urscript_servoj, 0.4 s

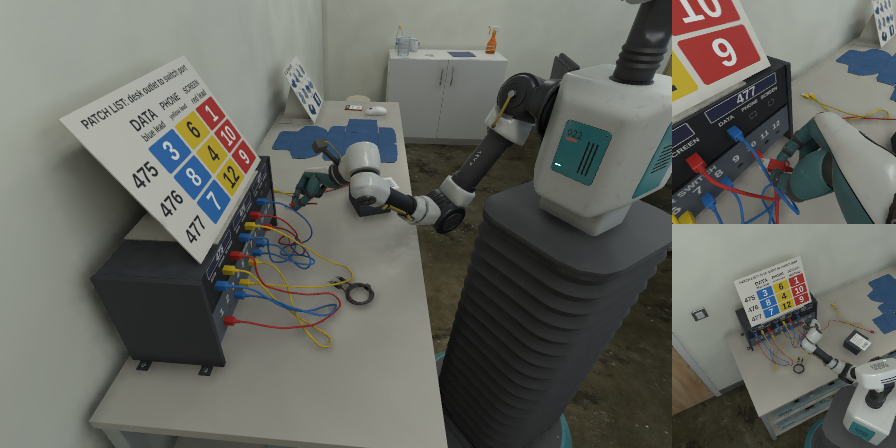R joints 20 11 108 -31 -95 101, 505 -406 169, 63 -10 -77, -17 -99 -1, 2, tips 15 35 124, 16 59 125, 7 45 63, -10 44 55, -22 42 50. Torso joints 376. Base. Camera 810 352 683, -39 -71 -58, -87 49 0
servoj([0.3520, 0.1969, 1.8827, -0.5483, -1.6586, 1.7577])
rq_move(249)
set_thumb([0.015, 0.035, 0.124])
set_index([0.016, 0.059, 0.125])
set_middle([0.007, 0.045, 0.063])
set_ring([-0.010, 0.044, 0.055])
set_little([-0.022, 0.042, 0.050])
set_torso([0.376])
set_base([0.000, 0.000, 0.0000])

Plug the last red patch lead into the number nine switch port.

servoj([0.3925, 0.0722, 1.7861, -0.7571, -1.6960, 1.8569])
rq_move(255)
set_thumb([0.016, 0.046, 0.120])
set_index([0.018, 0.047, 0.122])
set_ring([-0.010, 0.043, 0.056])
set_little([-0.021, 0.041, 0.051])
set_base([0.000, 0.000, 0.0001])
